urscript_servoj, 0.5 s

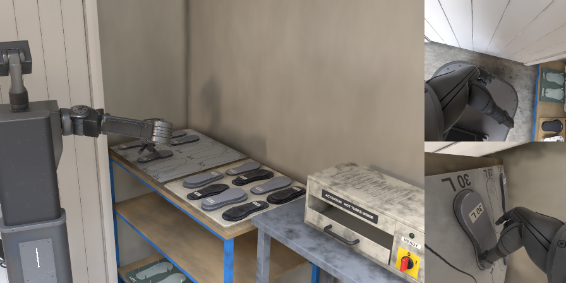R joints 108 114 -131 115 31 -29 1, 377 -558 875, 22 -58 -79, 94 35 0, 48, tips 13 -2 105, 12 80 105, 6 37 62, -8 34 55, -18 33 50. L joints -22 3 -25 55 64 -13 30, 154 10 471, -3 -88 -48, -53 -39 75, 81, tips 13 10 103, 18 -89 104, 3 -90 105, -10 -90 102, -24 -88 86. Torso joints 714. Base. Camera -1863 -92 1804, 88 -30 -36, -32 -95 0
servoj([1.8855, 1.9909, -2.2840, 1.9996, 0.5405, -0.5133, 0.0233]) # right
rq_move(102) # right
set_thumb([0.013, -0.002, 0.105]) # right
set_index([0.012, 0.080, 0.105]) # right
set_middle([0.006, 0.037, 0.062]) # right
set_ring([-0.008, 0.034, 0.055]) # right
set_little([-0.018, 0.033, 0.050]) # right
servoj([-0.3759, 0.0506, -0.4322, 0.9589, 1.1086, -0.2339, 0.5171]) # left
rq_move(0) # left
set_thumb([0.013, 0.010, 0.103]) # left
set_index([0.018, -0.089, 0.104]) # left
set_middle([0.003, -0.090, 0.105]) # left
set_ring([-0.010, -0.090, 0.102]) # left
set_little([-0.024, -0.088, 0.086]) # left
set_torso([0.714])
set_base([0.000, 0.000, 0.0000])

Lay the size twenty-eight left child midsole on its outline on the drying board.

servoj([2.0641, 2.1916, -2.3126, 2.1323, 0.3383, -0.7800, 0.2577]) # right
rq_move(108) # right
set_thumb([0.013, -0.001, 0.104]) # right
set_index([0.013, 0.080, 0.105]) # right
set_ring([-0.008, 0.034, 0.056]) # right
set_little([-0.018, 0.033, 0.051]) # right
servoj([-0.3769, 0.0503, -0.4307, 0.9604, 1.1048, -0.2348, 0.5194]) # left
set_ring([-0.011, -0.090, 0.102]) # left
set_base([0.000, 0.000, 0.0005])
